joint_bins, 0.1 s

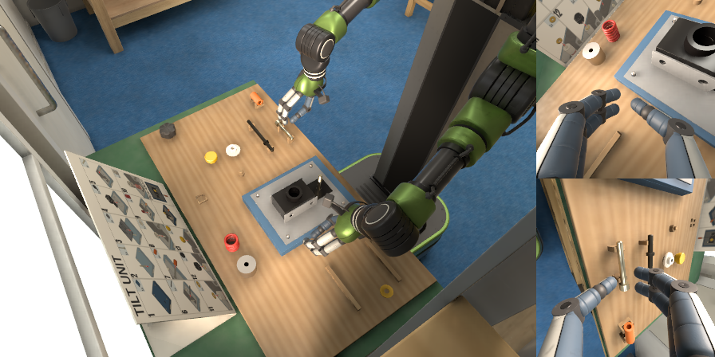R joints -14 -24 103 1 -83 14, 366 -166 69, 60 1 -80, 80 0 60, 23, tips 0 -20 145, 12 20 147, -12 19 147. L joints 13 5 74 36 -96 2, 534 187 86, 52 -37 -77, -80 -54 -28, 14, tips 0 16 145, 12 -15 147, -12 -15 147. Torso joints 806. Base. Camera 793 457 886, -27 -49 -83, -85 53 -4

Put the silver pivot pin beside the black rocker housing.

128 130 124 128 130 128 47 128 128 128 128 128 128 128 128 128 128 128 128 128 128 128 27 128 128 128 128 128 128 128 128 128 128 128 128 128
